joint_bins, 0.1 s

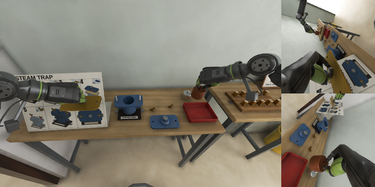R joints 93 75 -85 104 105 -53 -60, 512 -315 214, 48 -12 -87, 25 97 1, 2, tips 15 34 124, 16 58 125, 7 45 63, -10 43 56, -22 42 51. L joints 33 65 -13 124 91 -71 -59, 437 244 213, 58 0 -82, -1 100 0, 6, tips 15 -31 124, 16 -59 125, 7 -45 63, -10 -43 56, -22 -41 51. Torso joints 405. Base. Head -2 43. Camera 105 -3 559, 73 -3 -68, -4 -100 0

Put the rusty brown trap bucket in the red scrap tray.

122 132 127 124 129 131 120 0 128 128 128 128 128 128 128 128 128 128 128 128 128 128 128 128 128 128 128 128 128 128 0 128 128 128 128 128 128 128 128 128 128 128 128 128 128 128 128 128 128 128 128 128
